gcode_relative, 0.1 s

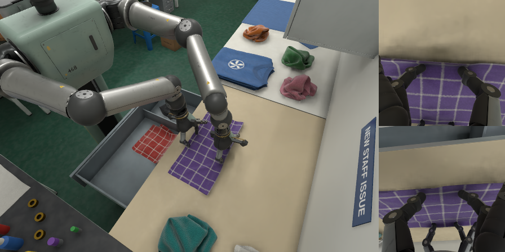R 537 141 798, 28 5 -96, -17 99 1, 60, tips 0 -39 145, 23 103 129, 0 38 147, -23 102 130. L 699 168 799, 15 4 -99, 18 -98 -2, 59, tips 0 39 145, 23 -102 129, 0 -38 147, -23 -99 132. Base. Camera 876 -234 1592, -40 43 -81, 77 64 -4

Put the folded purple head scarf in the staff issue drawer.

T1 G91 G1 X0.0 Y0.0 Z0.0 A0.0 B0.0 C0.0 S59.9
T2 G91 G1 X0.2 Y0.0 Z-0.4 A0.0 B0.0 C0.0 S59.4
